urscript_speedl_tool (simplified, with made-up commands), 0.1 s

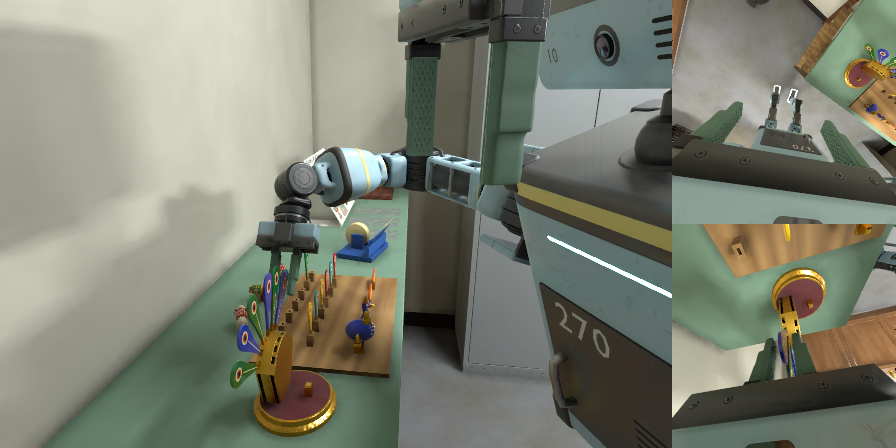R -103 346 757, -11 83 -55, 98 1 -18, 23. L 79 39 306, 0 100 0, -20 0 98, 110. Base. Camera 525, 0 28 96, 100 1 0

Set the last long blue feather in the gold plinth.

right: speedl(in_tool([0.000, 0.000, 0.000, 0.00, 0.00, 0.00]), a=5)
right: rq_move(195)
left: speedl(in_tool([0.000, 0.000, 0.000, 0.00, 0.00, 0.00]), a=5)
left: rq_move(0)
set_base([0.000, 0.000, 0.00])
